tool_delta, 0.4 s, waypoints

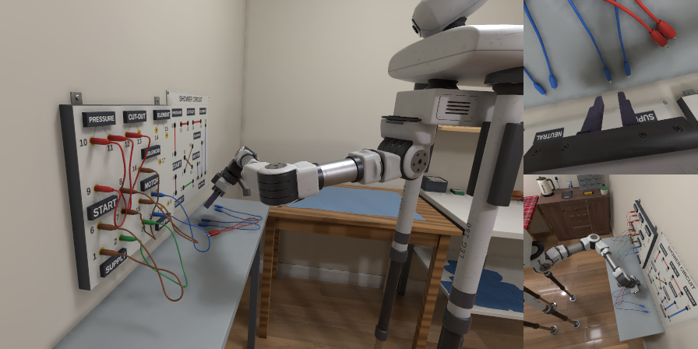R -175 371 1016, -58 81 7, -13 -1 -99, 26. Base. Camera 1247, 1 24 97, 100 -6 0

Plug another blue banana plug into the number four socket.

R500500519500500500500 B500500500
